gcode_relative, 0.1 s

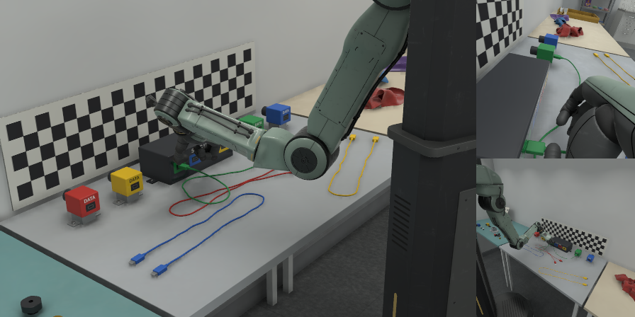R 607 232 69, 40 10 -91, 24 -97 0, 17, tips 22 31 128, 23 82 130, 8 52 89, -13 48 79. Base. Camera -908 787 744, 84 -38 -39, -43 -90 -3

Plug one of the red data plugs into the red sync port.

G91 G1 X-1.5 Y-7.2 Z-0.5 A-0.1 B0.2 C-1.1 S17.1
